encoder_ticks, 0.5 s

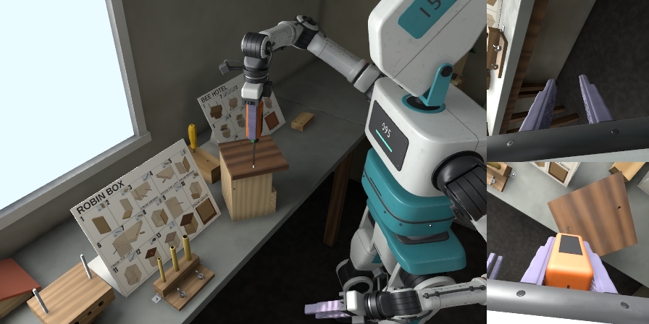R joints 121 37 -99 92 -65 99 76, 459 -179 356, 1 0 -100, -36 -93 0, 42. L joints -40 10 8 127 46 -45 70, 344 204 -10, 69 -38 -62, -69 -8 -72, 40. Torso joints 403. Base. Camera 608 787 985, -9 -79 -61, -99 13 -1
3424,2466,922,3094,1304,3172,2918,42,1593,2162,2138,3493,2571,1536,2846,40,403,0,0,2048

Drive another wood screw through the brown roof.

3412,2469,916,3102,1302,3161,2920,32,1595,2162,2138,3495,2568,1532,2849,40,402,0,0,2048
